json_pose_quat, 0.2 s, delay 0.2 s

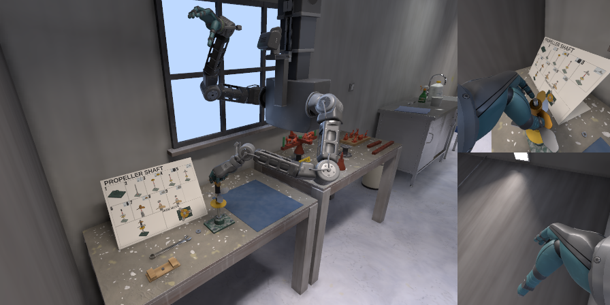R 566 4 936, 70 42 -58, 56 18 81, 96, tips 15 -12 123, 21 106 124, 4 106 125, -13 107 122. L 524 -14 268, -6 -47 -88, -99 15 -1, 33, tips 15 -13 124, 15 -79 125, 7 -43 69, -10 -41 61. Base. Camera 1126 895 851, -55 -74 -37, -79 61 -3
{"right": {"position": [0.566, 0.004, 0.936], "rotation": [0.203, 0.488, 0.741, 0.414], "gripper": 0.096, "thumb": [0.015, -0.012, 0.123], "index": [0.021, 0.106, 0.124], "middle": [0.004, 0.106, 0.125], "ring": [-0.013, 0.107, 0.122]}, "left": {"position": [0.524, -0.014, 0.268], "rotation": [0.184, 0.629, -0.737, 0.164], "gripper": 0.033, "thumb": [0.015, -0.013, 0.124], "index": [0.015, -0.079, 0.125], "middle": [0.007, -0.043, 0.069], "ring": [-0.010, -0.041, 0.061]}, "base": [0.000, 0.000, 0.000]}

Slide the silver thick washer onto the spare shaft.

{"left": {"position": [0.529, 0.020, 0.287], "rotation": [0.183, 0.629, -0.737, 0.165], "gripper": 0.032, "thumb": [0.015, -0.014, 0.124], "middle": [0.006, -0.043, 0.073], "ring": [-0.010, -0.040, 0.066]}}
